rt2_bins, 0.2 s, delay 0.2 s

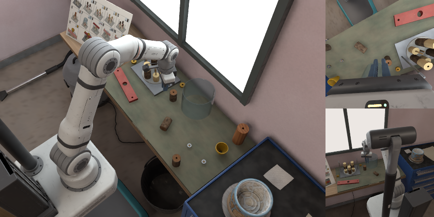R 565 64 185, -4 1 -100, 40 92 -1, 10. Base. Camera 8 -555 1285, 36 41 -84, 75 -66 0

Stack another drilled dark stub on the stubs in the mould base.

0 109 109 98 129 162 181 141 128 128 128
